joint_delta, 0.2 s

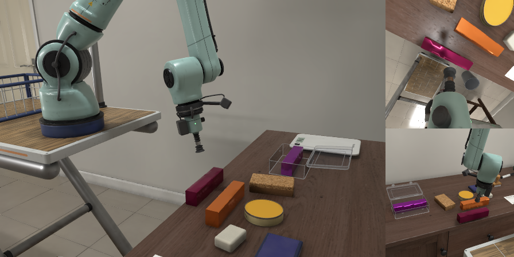R joints -30 34 -10 134 54 1 105, 626 17 111, 22 0 -98, 67 -73 15, 40. Camera 996 -682 395, -47 84 -27, 88 48 -3

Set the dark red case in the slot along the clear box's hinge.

R505503505498500497498500
